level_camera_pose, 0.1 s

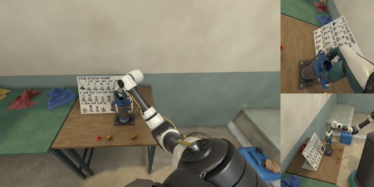R -124 532 558, 0 100 0, -84 0 54, 37, tips 15 20 124, 24 72 125, 6 73 125, -10 40 65, -21 39 59. Base. Head -42 41. Camera 756, 0 65 76, 100 0 0
R469633390500600500416500554037t500500500i500500500m500500500r500500500l500500500 B500500500 E500500

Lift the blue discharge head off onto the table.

R469632390500600500416500554022t502521495i499488498m499489497r500500497l501500498
